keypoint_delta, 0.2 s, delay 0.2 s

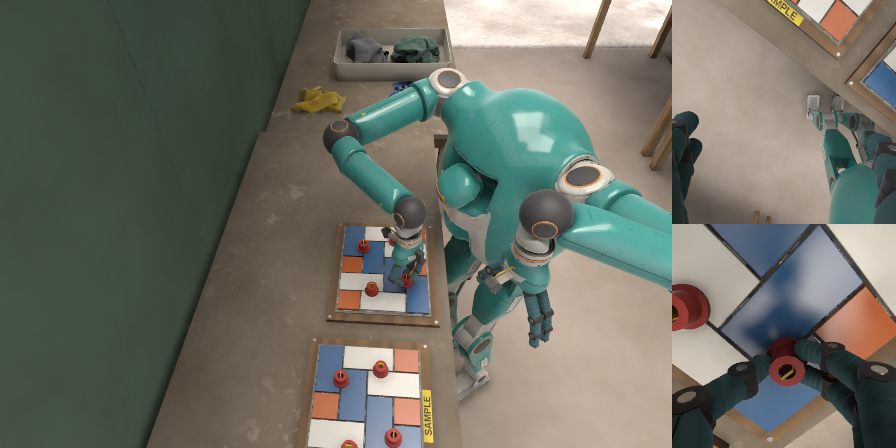R 129 942 706, 1 100 0, 73 -1 68, 17, tips 0 -17 145, 12 16 146, -12 18 146. L 279 710 462, 0 100 0, -46 0 89, 126, tips 0 75 145, 12 -74 147, -12 -74 147. Base. Camera 995, -4 72 69, 100 5 0

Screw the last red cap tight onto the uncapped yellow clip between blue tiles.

R500500502505500527495500471t500512495i500491497m500489496 L500500500 B500500500
